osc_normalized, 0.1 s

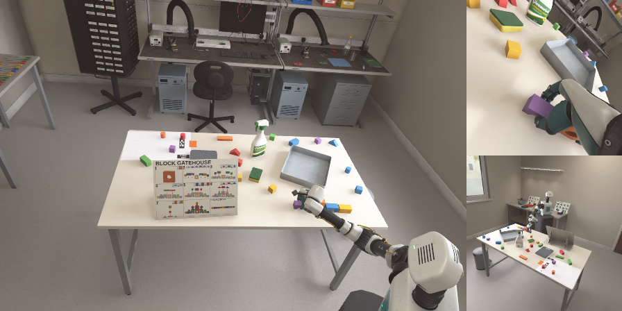R 488 -559 26, 1 1 -100, 42 -91 0, 31, tips 15 23 124, 24 68 126, 7 68 125, -10 42 56, -22 42 51. Base. Camera 439 663 1256, 28 -72 -63, -89 -44 10

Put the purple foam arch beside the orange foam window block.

[0.000, 0.000, 0.000, 0.000, 0.000, 0.000, 0.68, 0.000, -0.018, 0.012, -0.004, 0.010, 0.006, -0.004, 0.007, 0.010, 0.003, 0.010, -0.004, 0.000, 0.000, 0.000, 0.000, 0.000, 0.000]
